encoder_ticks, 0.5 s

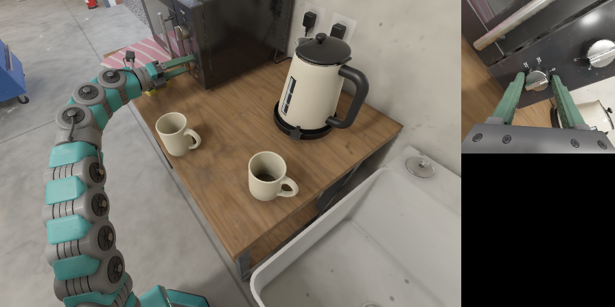R joints -61 14 -3 9 -72 22 -164, 605 555 998, 99 5 -11, 12 -55 83, 47. Torso joints 215. Camera 370 -67 1386, 29 51 -81, 82 -57 -6
1358,2202,2012,2149,1231,2297,181,47,215

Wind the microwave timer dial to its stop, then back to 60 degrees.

1360,2201,2011,2152,1229,2296,191,0,215
